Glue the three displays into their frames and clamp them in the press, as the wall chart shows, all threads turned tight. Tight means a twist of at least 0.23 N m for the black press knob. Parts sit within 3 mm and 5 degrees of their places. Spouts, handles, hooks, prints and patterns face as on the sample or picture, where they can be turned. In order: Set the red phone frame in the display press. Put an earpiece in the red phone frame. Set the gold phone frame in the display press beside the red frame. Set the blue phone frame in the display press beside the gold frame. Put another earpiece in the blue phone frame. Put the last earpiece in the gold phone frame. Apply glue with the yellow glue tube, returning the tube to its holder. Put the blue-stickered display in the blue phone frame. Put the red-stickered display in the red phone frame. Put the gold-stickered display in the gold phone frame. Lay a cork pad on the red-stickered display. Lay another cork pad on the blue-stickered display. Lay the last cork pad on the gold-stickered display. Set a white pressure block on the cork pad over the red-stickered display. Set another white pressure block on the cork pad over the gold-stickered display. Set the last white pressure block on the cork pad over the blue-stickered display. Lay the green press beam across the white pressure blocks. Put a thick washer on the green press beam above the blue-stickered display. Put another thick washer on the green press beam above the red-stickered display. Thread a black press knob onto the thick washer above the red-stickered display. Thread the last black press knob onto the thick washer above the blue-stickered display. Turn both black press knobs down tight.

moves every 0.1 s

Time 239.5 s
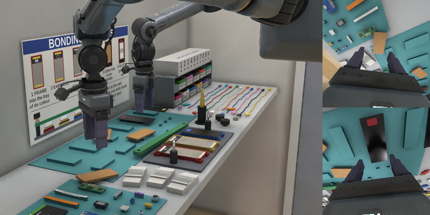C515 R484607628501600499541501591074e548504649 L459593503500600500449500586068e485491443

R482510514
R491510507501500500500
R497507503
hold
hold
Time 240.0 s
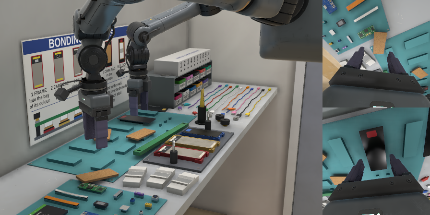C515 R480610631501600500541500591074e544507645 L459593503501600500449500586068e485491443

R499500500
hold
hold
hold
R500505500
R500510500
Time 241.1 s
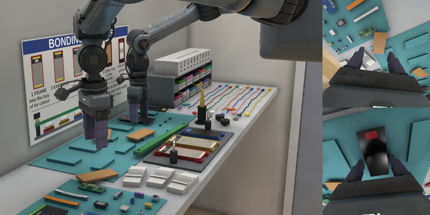C515 R480617631501600500541500591074e543512643 L459593503501600500449500586068e485491443

hold
R500500500
R500500500500500500485
R500500500
hold
hold
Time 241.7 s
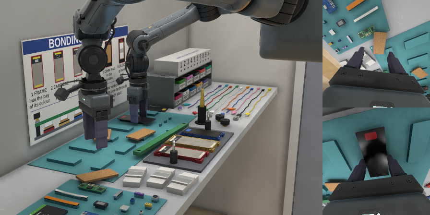C515 R480617631501600500541500591062e543512643 L459593503501600500449500586068e485491443

R500500500500500500496
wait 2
R500495500
R501490498
R505487489e503488505
R510487479
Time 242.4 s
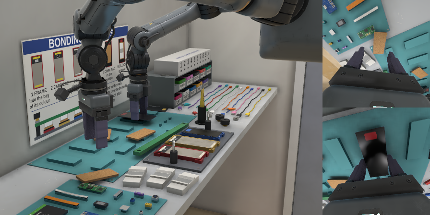C515 R480614630500600500541500591061e544509644 L459593503501600500449500586068e485491443

R514488468
R518490459
R520492454
R521494453
R521495453
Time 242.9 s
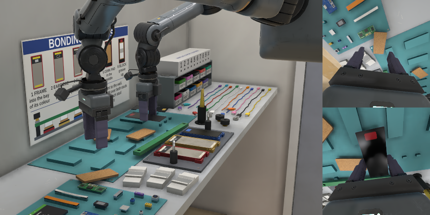C515 R490608607500600500541500591061e544507645 L459593503501600500449500586068e486491443

R521496452
R521498452e491501486
R521498452e488502482
R521499452e488504480
R522500452500499500500e488506478
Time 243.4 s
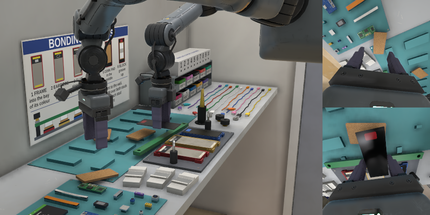C515 R502607580500600500541500591061e538508636 L459593503501600500449501586068e486491443

R521500452e487506474
R521501452e485500468
R521503452e485496464
R520505454e487502463
R517507460e491509468
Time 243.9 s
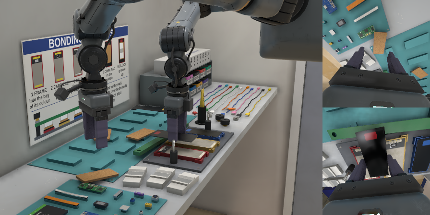C515 R514608554500600500540500592061e531509618 L459593503500600500449500586068e485491443

R514507468e494509474
R509507480
R505507490
R502504496
R500502498
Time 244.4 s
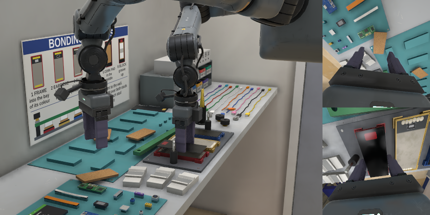C515 R519612543500600500540500592061e529513609 L459593503501600500449500586068e486491443

hold
hold
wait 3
R500501500500501501500
R500503500
R500505500
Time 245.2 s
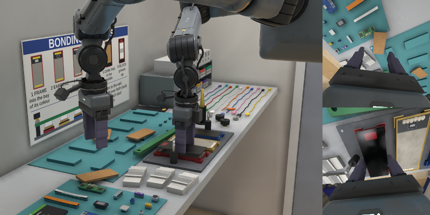C515 R519612543499600500541500591061e529514609 L459593503501600500449500586068e486491443

R499505500501500500500
R500504500
R500503500
hold
hold
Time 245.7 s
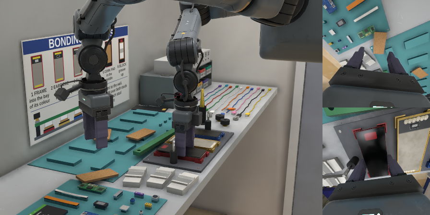C515 R518615543499600501541499591061e529515608 L459593503501600500449500586068e486491443

R500500500
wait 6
R499499499
hold
hold
hold
R500500500500500500510
R500500500500500500507
hold
hold
hold
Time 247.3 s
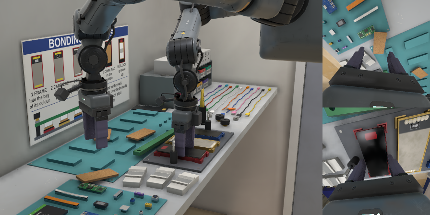C515 R518615543499600501541499591068e529515608 L459593503501600500449500586068e486491443

hold
hold
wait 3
R500495502500501500500
R499490505500503500500
R497489516500510500500
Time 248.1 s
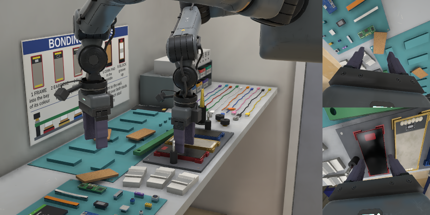C515 R518612545499600501545500589068e529513609 L459593503501600500449500586068e486491443

R495490528500519500500
R493492540500527500500e508486534
R491494547499532500460e511483538
R490494552499535500460
R491496554500536500460
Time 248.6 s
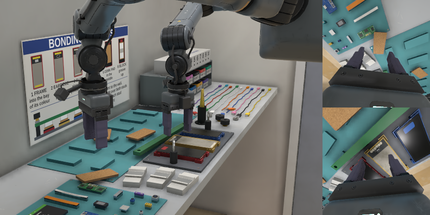C515 R513608570499600500586500550068e535508629 L459593503501600500449500586068e485491443

R491497554500536500500
R491498553500536500500
R490498554500537500460
R490499554500537500460
R490500554500537499500e523498526
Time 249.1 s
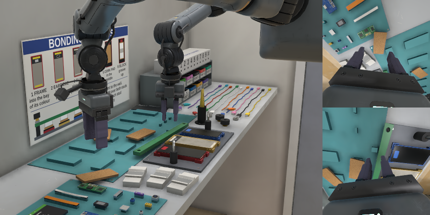C515 R508607600500600500598500481028e549509650 L459593503501600500449500586068e486491443

R491500554500536499500
R490500554501536500500
R490501554501537500500
R490502554500537500500
R490502554500536500500
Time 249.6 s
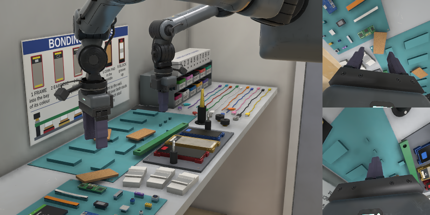C515 R502607630501600500562499421000e561510661 L459593503501600500449500586068e486491443

R490503554500536500500
R490503553501536501500e509501506
R491505553501537500500
R490506552500536500500
R492507546500531500500
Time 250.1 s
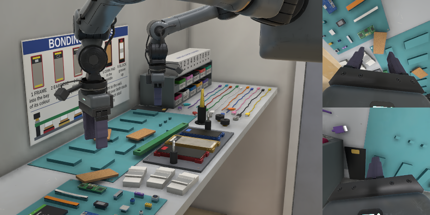C515 R497610659501600499497499400000e564513663 L459593503500600500449500586068e486491443

R493507538501525500500
R495509525501517500500
R497508514500510501500
R499505506
R500502502501501500500
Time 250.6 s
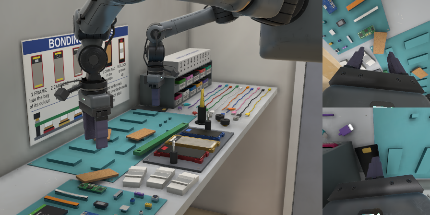C515 R495613669500600500474500404000e562516661 L459593503501600500449500586068e485491443

hold
hold
hold
hold
R500504500
R500509500
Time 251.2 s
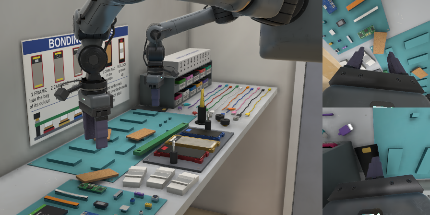C515 R495614669500600500474500404000e562516661 L459593503501600500449500586068e485491443

R500511499
R499510499
R499508499
R500505499
R501502499500501500500
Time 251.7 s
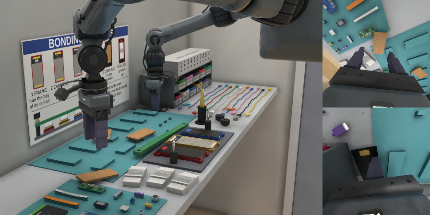C515 R495619669500600500474500403000e561519659 L459593503501600500449500586068e485491443

R504501497500502500500
R507501494500503500500
R509501492500504500500
R512501489500505500500
R514501487500506500500
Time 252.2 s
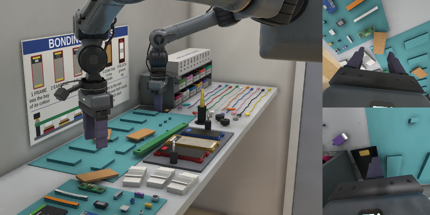C515 R499619665500600501468500405000e565519663 L459593503501600500449500586068e485491443

R515501487500507500500e514498509
R515501487499507500500
R515501487499507500500
R515501487500507500500
R515501486500507500500
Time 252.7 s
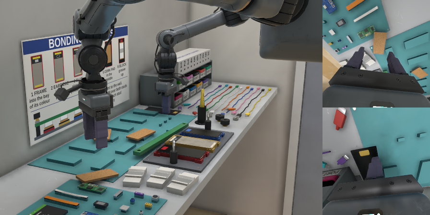C515 R506619659500600500456500410000e573519667 L459593503501600500449500586068e485491443

R514501487500507500500
R512501489500506500500
R510501491499504500500
R508501493499503500500
R505501496500502500500
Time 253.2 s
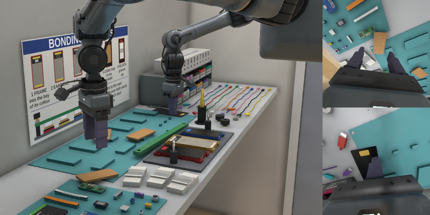C515 R513619653500600500447500415000e578520670 L459593503501600500449500586068e485491443

R502501498
hold
hold
R500496499
R501491501500500499540
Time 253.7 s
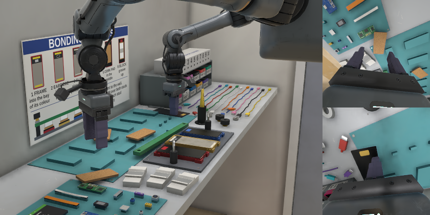C515 R513618652500600500446500416000e578520670 L459593503501600500449500586068e485491443

R504486508500500500540
R507485513500499500540
R509490513500499500540
R506496509500500500540
R502500505500500500540
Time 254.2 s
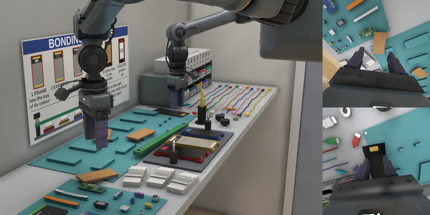C515 R517613658500600500447500415047e583517672 L459593503501600500449500586068e485491443

R500500502500500500540
R501500501
hold
hold
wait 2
R500505500
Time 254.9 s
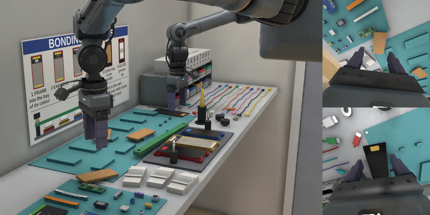C515 R517613658500600500447500415079e583517672 L459593503501600500449500586068e485491443

R500510500
R501513499
R500514499500499500500e496504498
R500511499e498501499
R500506500
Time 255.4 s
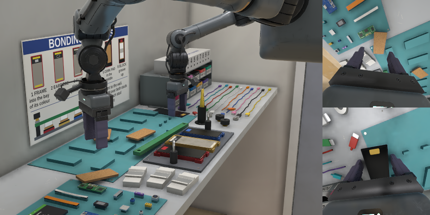C515 R517619658500600500448500415079e582519672 L459593503501600500449500586068e486491443

R500503500
hold
R500501500500500500486
hold
hold
hold
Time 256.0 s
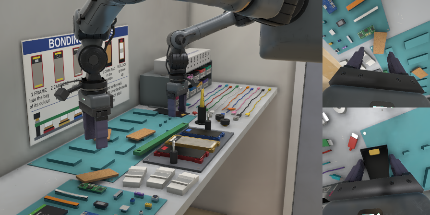C515 R517619658500600500448500415074e582519671 L459593503501600500449500586068e486491443

hold
R501501501500500500496
hold
hold
hold
R501496500
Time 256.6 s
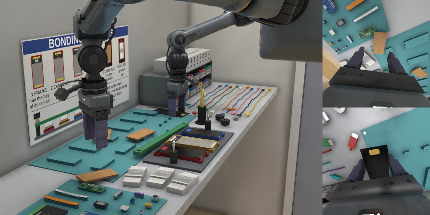C515 R517619658500600500448499415068e582519672 L459593503501600500449500586068e486491443

R501490498500498500500
R500483490500490500500
R499480480500479500500
R500481468500466500500
R500484459500456500500
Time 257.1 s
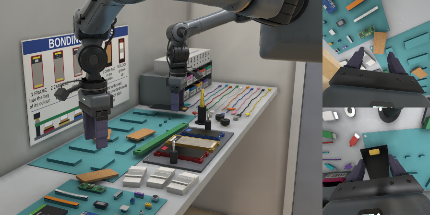C515 R517611649499600500477500403068e582516672 L459593503501600500449500586068e486491443

R500489454500451500500e480484494
R500492452500450499500e474480491
R501493452500449500500e475488489
R501495452500449500500e474495486
R501497453500449500500e474496485
